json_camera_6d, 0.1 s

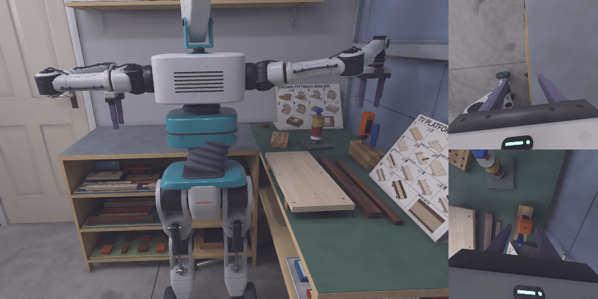R 654 -204 1265, 1 93 36, 100 -4 7, 64. L -518 -126 1368, 2 93 36, -7 -36 93, 81. Base. Camera 542, -2 -93 -36
{"right": {"position": [0.654, -0.204, 1.265], "rotation": [-0.084, -0.361, 0.929, 0.996, -0.040, 0.075], "gripper": 0.064}, "left": {"position": [-0.518, -0.126, 1.368], "rotation": [-0.997, 0.045, -0.060, -0.072, -0.357, 0.931], "gripper": 0.081}, "base": [0.000, 0.000, 0.000]}

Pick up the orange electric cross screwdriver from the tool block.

{"right": {"position": [0.658, -0.200, 1.266], "rotation": [-0.035, -0.363, 0.931, 0.999, -0.032, 0.025], "gripper": 0.064}, "left": {"position": [-0.518, -0.125, 1.368], "rotation": [-0.997, 0.045, -0.060, -0.072, -0.357, 0.931], "gripper": 0.081}, "base": [0.000, 0.000, 0.000]}
